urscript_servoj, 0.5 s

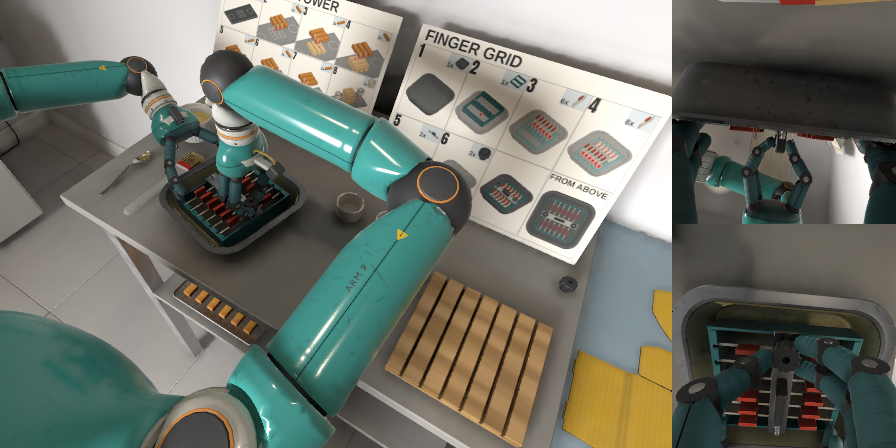R joints 125 55 -70 104 104 -96 -83, 480 -70 71, 0 1 -100, -95 33 0, 16, tips 0 -17 146, 12 17 146, -12 16 147. L joints 114 58 -86 72 -19 76 0, 536 42 49, -41 -77 -48, 90 -44 -6, 126, tips 0 74 145, 12 -73 147, -12 -73 146. Torso joints 341. Camera 68 -328 594, 61 15 -78, 29 -96 4
servoj([2.1762, 0.9634, -1.2277, 1.8097, 1.8089, -1.6754, -1.4530]) # right
rq_move(222) # right
set_thumb([0.000, -0.017, 0.146]) # right
set_index([0.012, 0.017, 0.146]) # right
set_middle([-0.012, 0.016, 0.147]) # right
servoj([1.9949, 1.0140, -1.5033, 1.2551, -0.3385, 1.3291, 0.0061]) # left
rq_move(0) # left
set_thumb([0.000, 0.074, 0.145]) # left
set_index([0.012, -0.073, 0.147]) # left
set_middle([-0.012, -0.073, 0.146]) # left
set_torso([0.341])

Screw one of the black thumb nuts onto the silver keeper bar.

servoj([2.2363, 0.9855, -1.3228, 1.8180, 1.8436, -1.6089, -0.5143]) # right
rq_move(253) # right
set_thumb([0.000, -0.006, 0.142]) # right
set_index([0.012, 0.006, 0.143]) # right
set_middle([-0.012, 0.010, 0.145]) # right
servoj([1.9934, 1.0191, -1.5034, 1.2631, -0.3449, 1.3194, 0.0004]) # left
rq_move(23) # left
set_thumb([0.000, 0.072, 0.146]) # left
set_index([0.012, -0.068, 0.148]) # left
set_torso([0.338])
